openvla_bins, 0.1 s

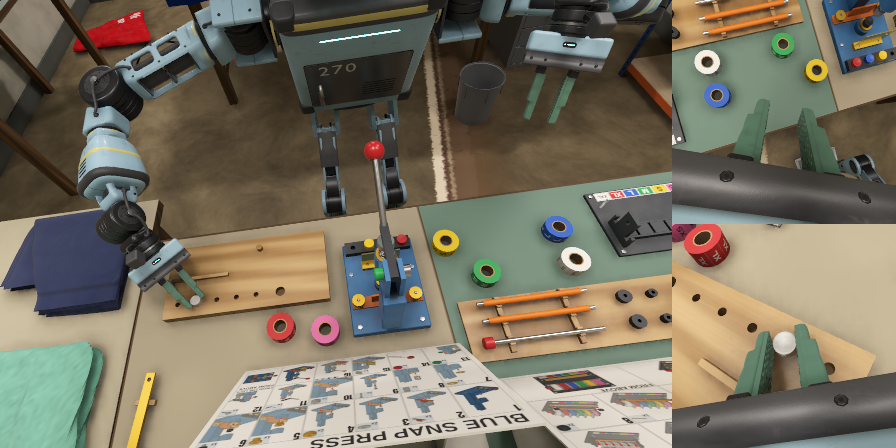R -304 157 759, 60 77 22, -70 64 -33, 20. L 353 -190 616, -11 87 48, -93 -27 27, 28. Base. Camera 734, -9 -53 -84

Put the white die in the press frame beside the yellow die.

127 125 123 128 128 128 26 128 128 128 128 128 128 65 128 128 128
